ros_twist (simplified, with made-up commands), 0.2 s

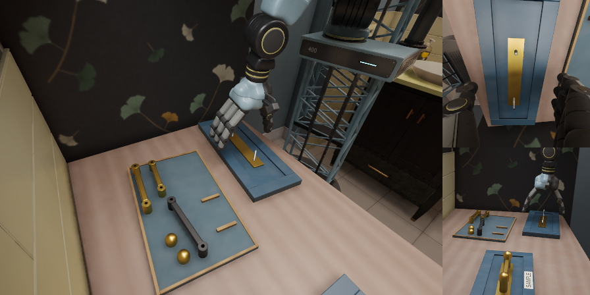R 600 -1 80, 1 -7 -100, 95 -30 3, 152, tips 0 -92 176, 30 91 178, 0 90 178, -30 91 178. Base. Camera 1058 355 461, -56 -55 -61, -73 68 5

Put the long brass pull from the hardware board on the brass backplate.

twist: {linear: {x: 0.026, y: -0.006, z: 0.014}, angular: {x: 0.02, y: -0.09, z: 0.00}}
gripper: {position: 0.145}
thumb: {thumb_x: 0.000, thumb_y: 0.038, thumb_z: 0.002}
index: {index_x: 0.000, index_y: -0.034, index_z: -0.001}
middle: {middle_x: 0.000, middle_y: -0.044, middle_z: 0.001}
ring: {ring_x: 0.000, ring_y: -0.039, ring_z: 0.000}
cmd_vel: {linear: {x: 0.000, y: 0.000}, angular: {z: 0.00}}
